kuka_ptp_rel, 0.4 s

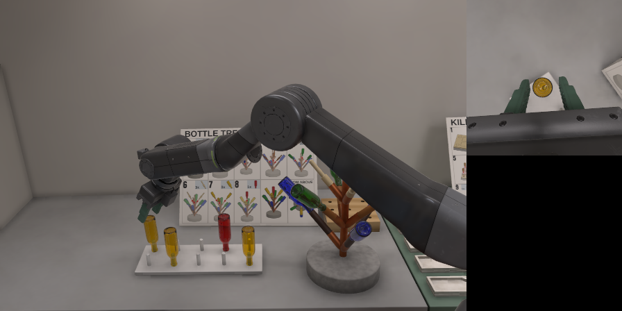R joints -10 72 35 0 43 0, 899 74 131, 51 8 -86, 17 -99 0, 44. Torso joints 492. Base. Camera -10 685 712, 64 -67 -37, -73 -68 -5

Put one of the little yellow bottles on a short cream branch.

PTP_REL {A1 0.00, A2 2.11, A3 0.32, A4 -0.03, A5 -2.30, A6 0.00}
GRIP(49.7)
